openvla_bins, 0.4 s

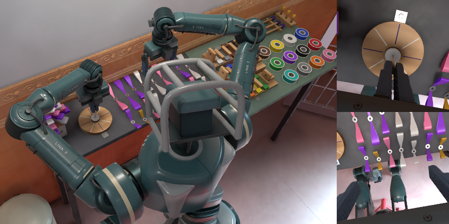R -35 -165 1273, -11 60 79, 78 -44 44, 110. L -279 -13 1333, -11 60 79, 82 -39 41, 5. Base. Camera 1943, 11 -60 -79

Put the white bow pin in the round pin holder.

128 128 128 128 128 128 255 127 132 133 128 128 128 14 128 128 128
